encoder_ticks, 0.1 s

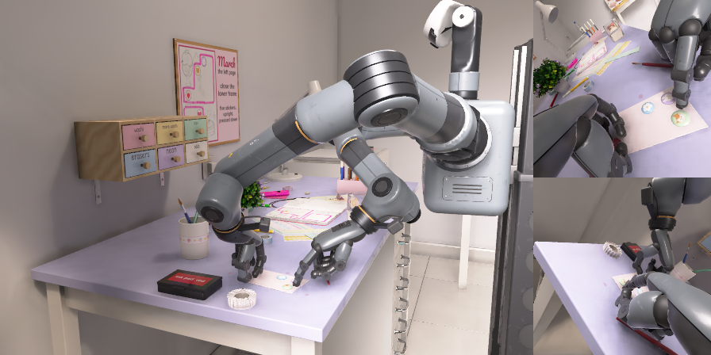R joints 99 -8 -97 101 46 -86 124, 311 289 3, 11 3 -99, 96 27 11, 0, tips 35 77 95, 30 111 120, 6 40 65, -13 38 59. L joints 95 90 -115 105 146 -53 -88, 473 311 1, 0 0 -100, 1 100 0, 0, tips 18 -35 108, 25 -58 109, 6 -44 75, -13 -40 67. Torso joints 495. Base. Camera 155 1147 376, 31 -94 -17, -95 -31 -2
3172,1954,945,3192,2570,1075,3455,0,35,77,95,30,111,120,6,40,65,-13,38,59,3132,3068,740,3241,3704,1447,1044,0,18,-35,108,25,-58,109,6,-44,75,-13,-40,67,495,0,0,2048

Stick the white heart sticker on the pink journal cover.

3169,1954,946,3187,2578,1082,3446,0,35,77,95,30,104,122,6,40,65,-13,38,59,3121,3045,750,3216,3712,1445,1041,1,17,-34,109,25,-59,109,6,-44,75,-13,-40,66,495,0,0,2048
